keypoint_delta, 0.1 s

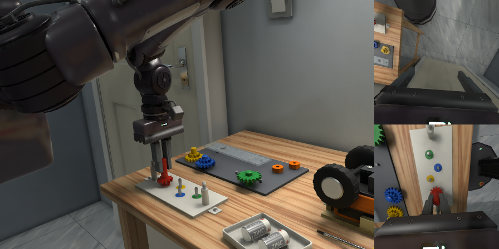R -88 322 789, 0 100 0, -77 0 -64, 15. L -278 81 1152, 0 100 0, -76 0 65, 110. Base. Camera 373, -3 28 96, 100 9 0

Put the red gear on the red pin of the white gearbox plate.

R500505500496499497505499504 L500500500500500500500500500 B500500500
